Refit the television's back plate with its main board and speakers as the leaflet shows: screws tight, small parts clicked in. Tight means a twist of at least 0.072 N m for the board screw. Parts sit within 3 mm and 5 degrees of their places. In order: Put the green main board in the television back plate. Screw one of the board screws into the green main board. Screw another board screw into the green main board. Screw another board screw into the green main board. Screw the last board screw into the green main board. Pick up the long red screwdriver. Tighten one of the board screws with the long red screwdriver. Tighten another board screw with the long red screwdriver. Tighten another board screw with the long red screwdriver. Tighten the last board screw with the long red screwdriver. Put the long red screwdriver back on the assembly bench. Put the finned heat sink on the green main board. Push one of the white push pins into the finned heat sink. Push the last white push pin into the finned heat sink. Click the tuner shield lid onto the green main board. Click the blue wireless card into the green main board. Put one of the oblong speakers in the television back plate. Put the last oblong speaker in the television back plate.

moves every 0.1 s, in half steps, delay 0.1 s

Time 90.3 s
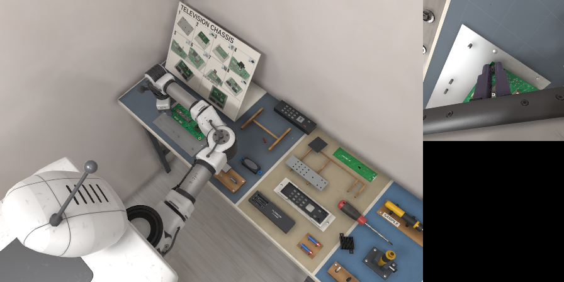C560 R424815465500600498509502600008e480755396

R500500500501630498500
R499500502501630498500
R499500502500628500500
R499500502500628500500e501504498
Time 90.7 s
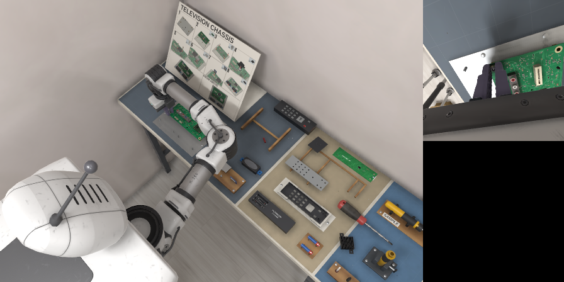C560 R424815465500600499583501556008e480754396

R500500500500630500500
R500500500501630498500
R500500500501630498500
R499500502500628500500
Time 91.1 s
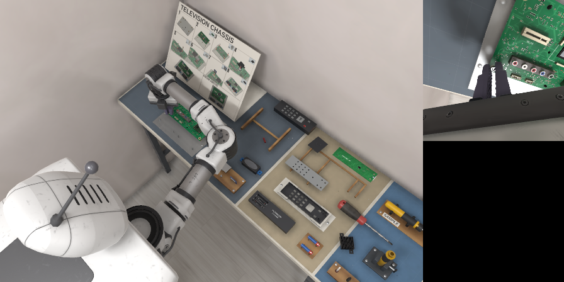C560 R424815465500600498596500471008e480754396

R499500502500630500500
R500500500500630500500
R500500500501630498500
R500500500500628500500e499504502
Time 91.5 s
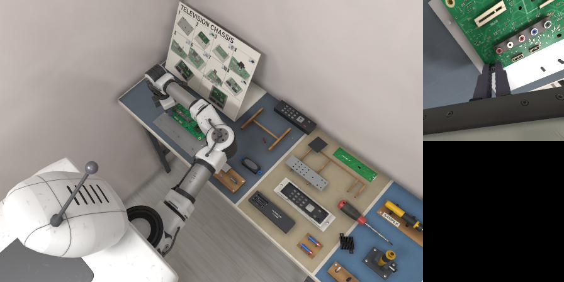C560 R424815465500600499538499407008e480753396

R500500500500628500500
R500500500500602500500
R500500500500556500500
R500500500500518500500
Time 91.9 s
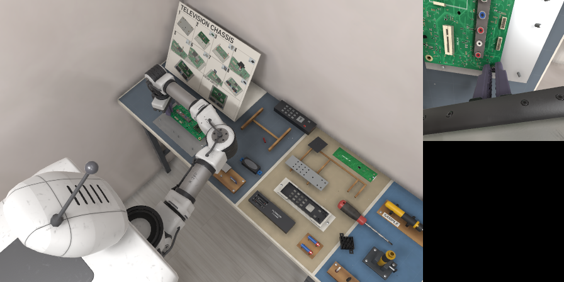C560 R424815465500600499457499410008e480753396

hold
hold
R500500500500500500510
R500500500500500500506
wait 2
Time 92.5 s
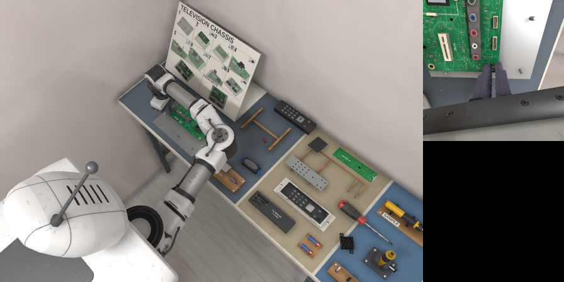C560 R424815465500600499450499414008e480753396

hold
hold
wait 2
R503480495500492500500
R508460488500480500500
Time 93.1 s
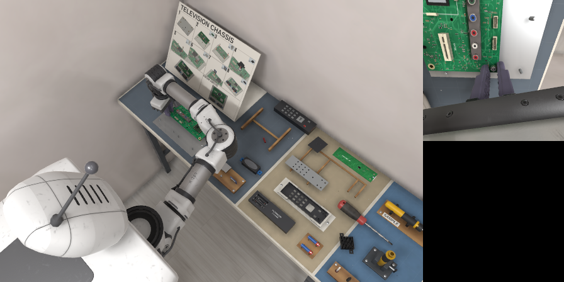C560 R424815465500600499450499413014e480753396

R521446471500454500500
R534448450500426500500
R545458436500402500500
R548470431500388500500
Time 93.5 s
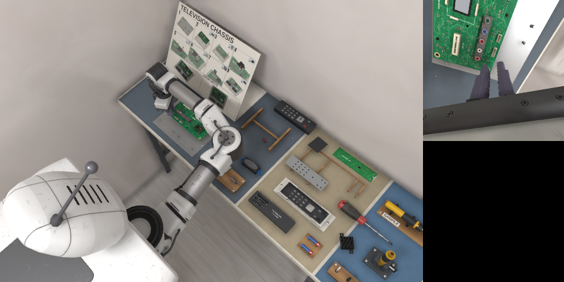C560 R429805458500600499485499401014e485749391

R547480433500382500500
R544486438497382501500e547510449
R541492443497382501500e544518450
R539496446498380499500
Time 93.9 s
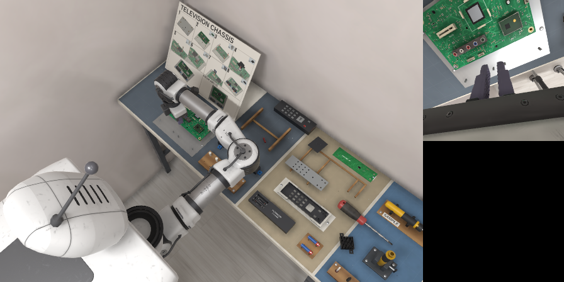C560 R438801445500600499561499421014e496748380

R535496449500380500500
R534498450500380500500
R533500452499382502500
R533500452500380500500e527520453
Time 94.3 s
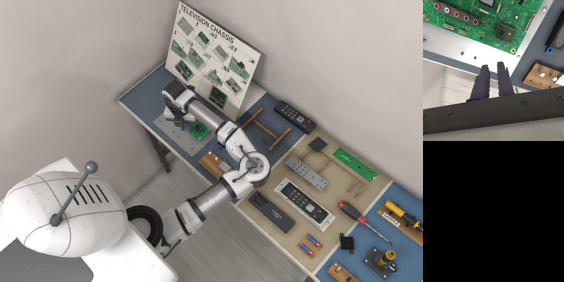C560 R445800435500600499600500491014e504750370

R533500452500380500500e526522452
R536502452500380500500e527514446
R536502452500380500500e527488439
R536502447500380500500e524484437
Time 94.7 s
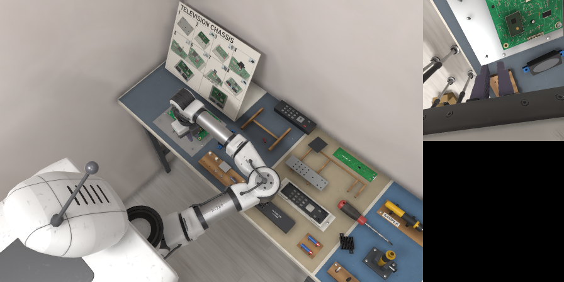C560 R451800425499600499575501567014e509754360

R538506444498382499500e523502434
R542506441497382501500e522522431
R545508436500380500500e520508420
R547514430500382500500e519496407
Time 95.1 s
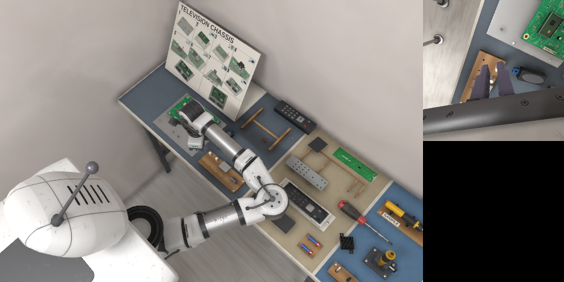C560 R459801414499600499502501600014e514754347

R548524431500392500500e514506407
R544530438497408501500
R531534456499436502500
R517534473500462500500
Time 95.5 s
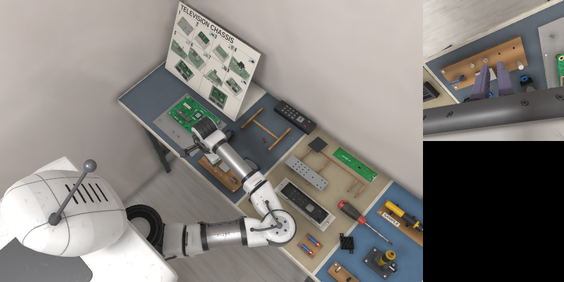C560 R468806401499600499437500578014e517756328

R506522490
hold
R500502500498500499500
R500500500
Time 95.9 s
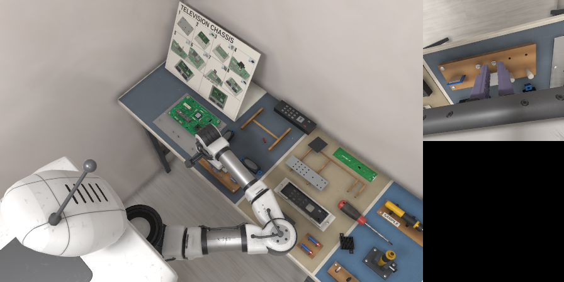C560 R469810399499600499429500571014e517759323

hold
R500506500
R500518500
R498526499
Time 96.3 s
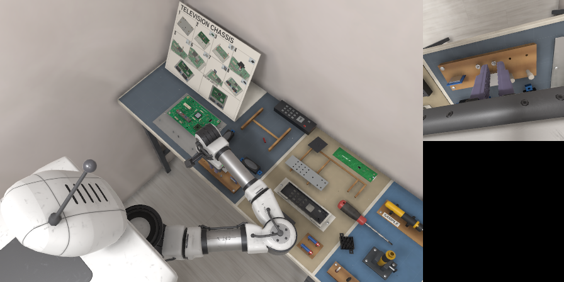C560 R469810399499600499429501571014e517759324

R500524500
R500516500
R500508500
hold
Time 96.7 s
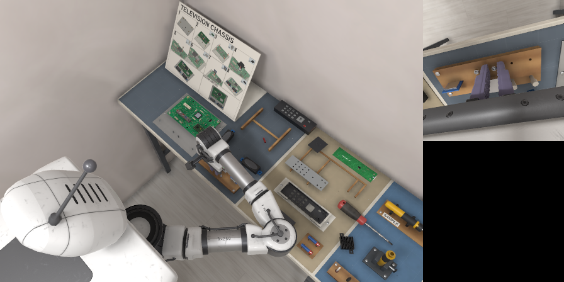C560 R469815399499600498429501571014e517761323

hold
R500500500500500500486
hold
hold
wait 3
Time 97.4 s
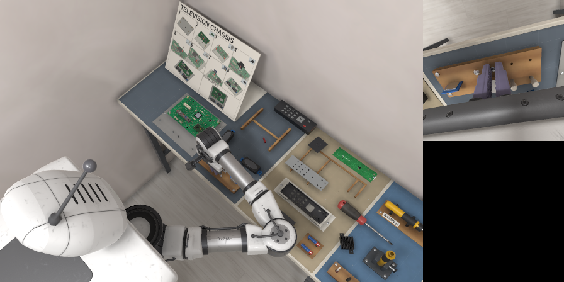C560 R469815399499600499429501571008e517761323

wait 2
R498478506500498500500
R495458516500496500500
R486444541500492500500e499476554
R480444565500486500500
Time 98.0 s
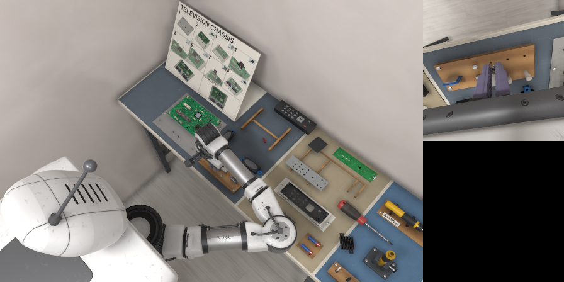C560 R469811400499600499428500570008e517759325

R471454591500480500500
R465462603500478500500
R462478608500474500500
R462484611502470501500
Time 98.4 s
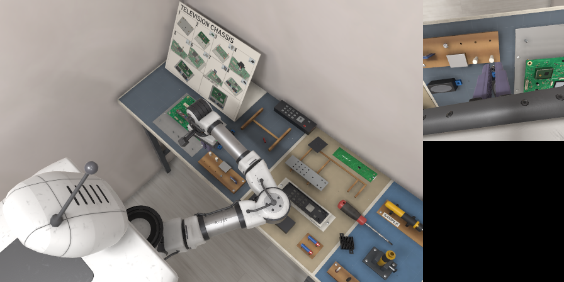C560 R463801419500600498420501559008e515754344

R464492610502466501500
R464496610503464499500
R464500610503464499500
R465504611503464499500
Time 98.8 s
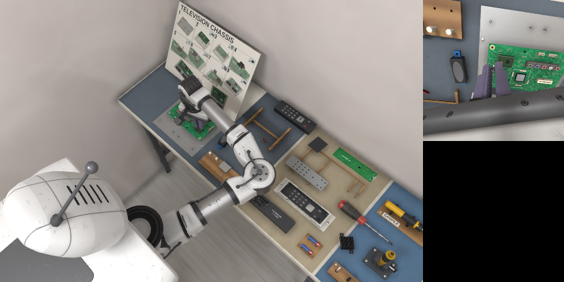C560 R456799441500600498408500539008e507752365

R465508611500464500500
R465512611500466500500
R465518611501470498500
R466524609503474499500
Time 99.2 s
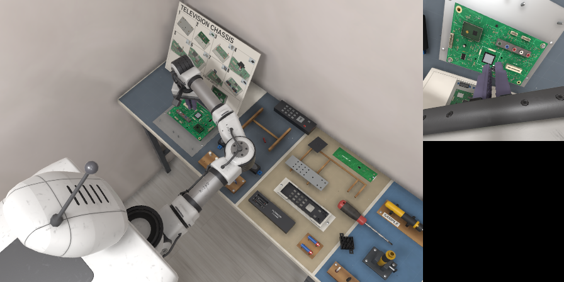C560 R449800460499600497402500519008e494751384

R468534598503478499500
R476542582503482499500
R485546554501488498500
R493542529
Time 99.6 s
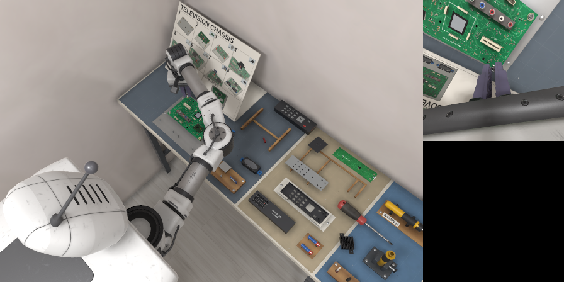C560 R442807481500600498400500502008e477753398

R500528512
R502512504
hold
hold
R500510500500494500500
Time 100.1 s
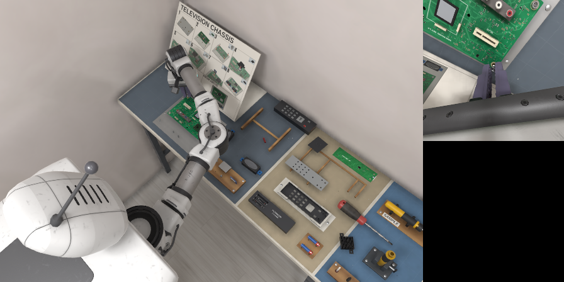C560 R442812483500600498400500501008e473756400

R500518500502490501500
R500516500502492501500
R502506501500496500500
hold
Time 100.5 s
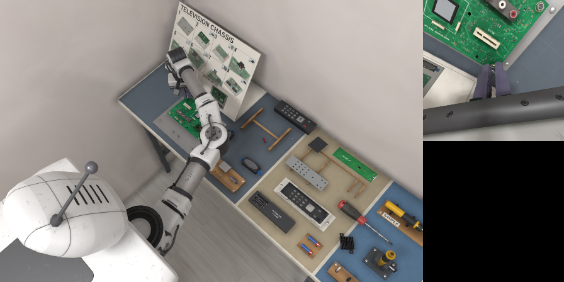C560 R442814483500600499400500496008e474757400

hold
R501494498
R501486498
R500488500
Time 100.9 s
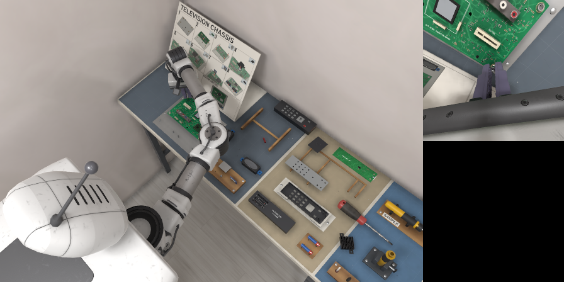C560 R442813483500600498400500495008e474757400

R499498502
hold
hold
hold
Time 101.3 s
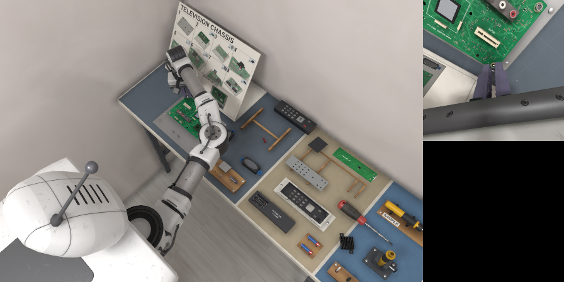C560 R442812483500600498400500495008e474756400

R501502498
R501504498
R502508501
R500510500
R500508500
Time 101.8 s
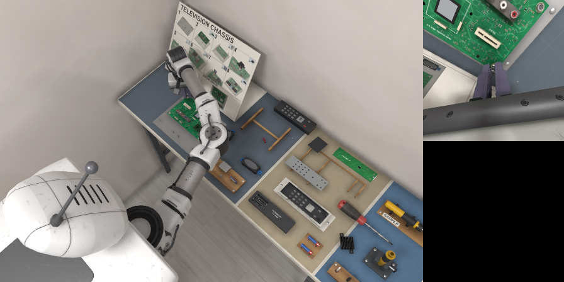C560 R442813483500600498400500495008e474756400

hold
hold
R500504500
R500506500500508500500
R500504500500548500500
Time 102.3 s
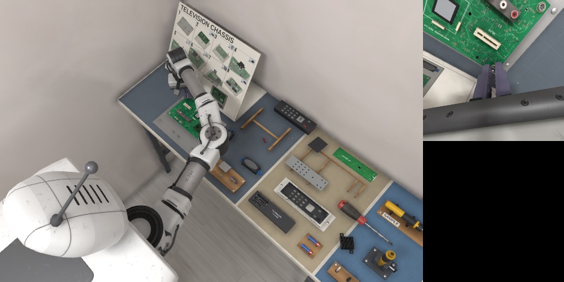C560 R442814483500600498400500495008e474757400

R500504500500592500500e503508499
R500504500500620500500
R500504500500626500500
R500504500500626500500
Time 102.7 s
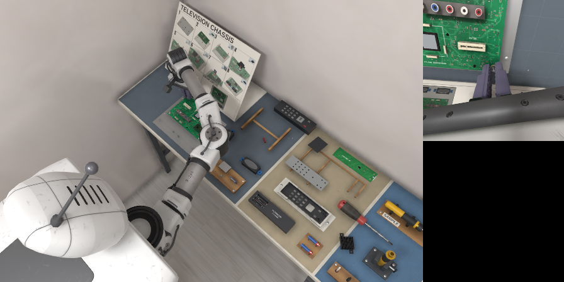C560 R442814483500600498416501555008e474758400

R500504500500626500500
R501504498499626497500
R501504498499626497500
R500504500500626500500
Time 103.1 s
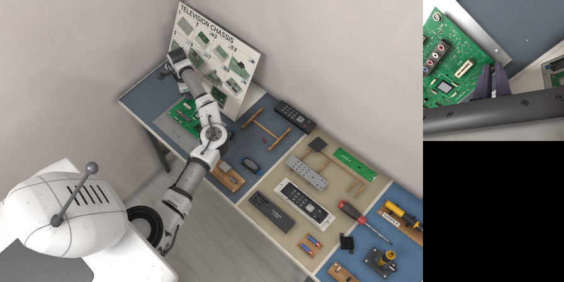C560 R442814483500600499487501599008e474758400

R500504500500626500500
R500504500500626500500
R500504500498626499500
R500504500498626499500
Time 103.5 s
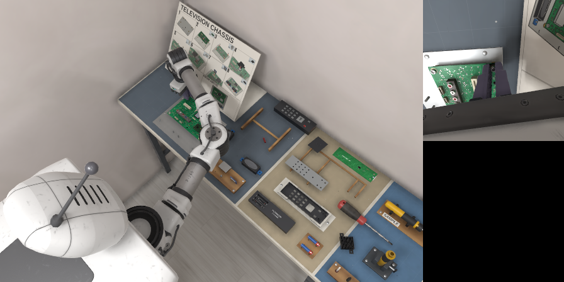C560 R442814483500600499567501574008e474757400

R500502500499626497500
R500502500501626498500
R500502500501626498500
R500502500500624500500
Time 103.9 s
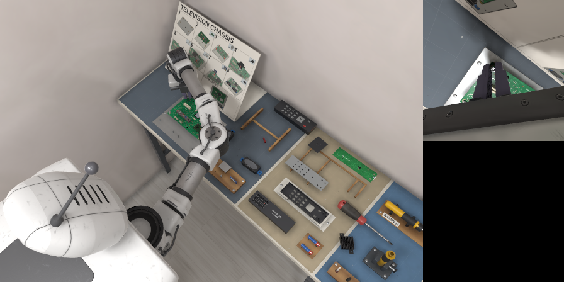C560 R442814483500600498600500508008e474757400

R500502500500624500500
R500502500500626500500
R500502500498626499500
R500502500498626499500
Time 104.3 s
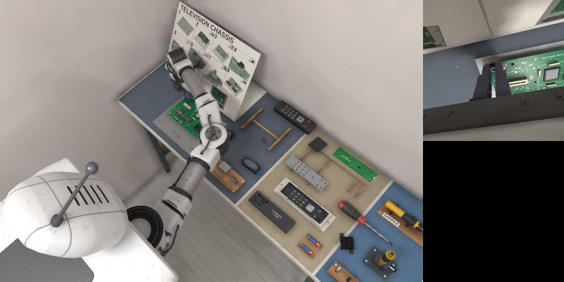C560 R442815483500600499563499422008e474757400

R500502500499624497500
R500502500501626498500
R500502500501626498500
R500502500500626500500
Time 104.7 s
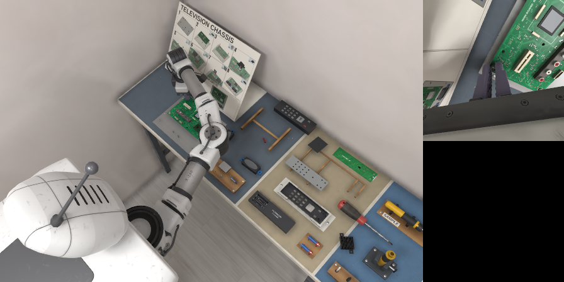C560 R442815483500600499482499402008e474756400

R500502500500616500500
R500502500500578500500
hold
hold
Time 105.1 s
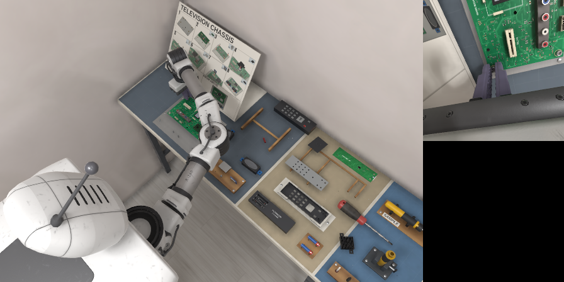C560 R442815483500600499425499433008e474756400

hold
R500502500500500500510
R500502500500500500506e496538502
hold
hold
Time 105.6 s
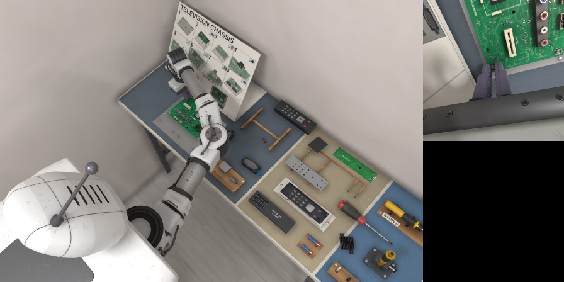C560 R442815483500600499425499434015e474758400

R502498501500474500500
R500498500500426500500
R500498500500388500500
R500498500500372500500
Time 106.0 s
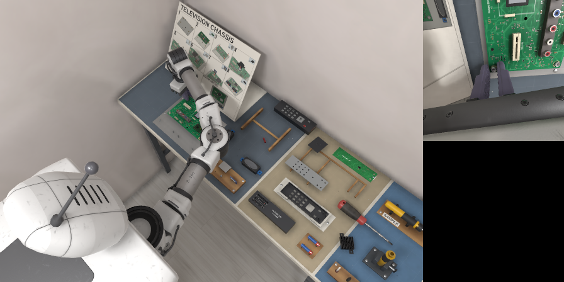C560 R442815483500600498441499420014e474760400

R500498500500370500500
R500500500499370502500
R500500500499372502500
R500500500500372500500
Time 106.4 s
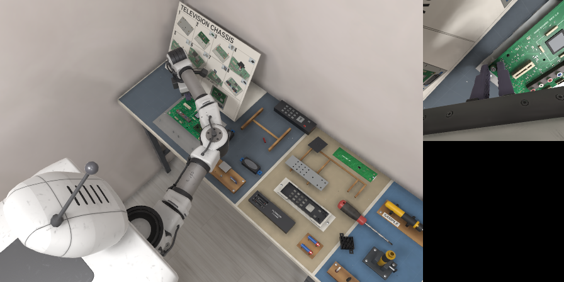C560 R442814483500600498535498406014e474759400

R500500500502370501500
R500500500502370501500
R500500500499370502500
R500500500500372500500
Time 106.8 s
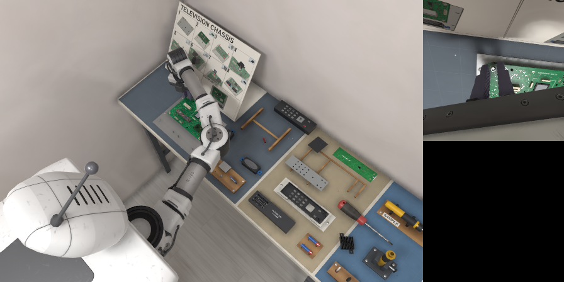C560 R442814483500600499595500468014e474759400

R500500500500372500500
R500500500500370500500
R500500500500370500500
R500500500499370502500e500506500
